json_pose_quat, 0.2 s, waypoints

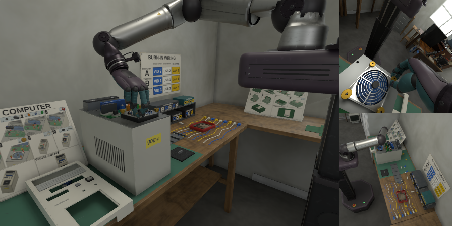R 411 253 273, 0 -1 -100, -100 -4 0, 8, tips 16 36 124, 23 58 125, 6 59 124, -10 43 56, -22 42 50. Base. Camera -26 614 422, 63 -73 -26, -76 -65 0
{"arm": {"position": [0.411, 0.253, 0.273], "rotation": [0.005, 0.723, -0.691, 0.002], "gripper": 0.008, "thumb": [0.016, 0.036, 0.124], "index": [0.023, 0.058, 0.125], "middle": [0.006, 0.059, 0.124], "ring": [-0.010, 0.043, 0.056], "little": [-0.022, 0.042, 0.050]}, "base": [0.000, 0.000, 0.000]}

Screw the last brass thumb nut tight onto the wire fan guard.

{"arm": {"position": [0.410, 0.254, 0.273], "rotation": [0.001, 0.769, -0.639, 0.002], "gripper": 0.009, "thumb": [0.016, 0.034, 0.124], "index": [0.023, 0.060, 0.125], "middle": [0.006, 0.061, 0.124], "little": [-0.021, 0.041, 0.051]}}
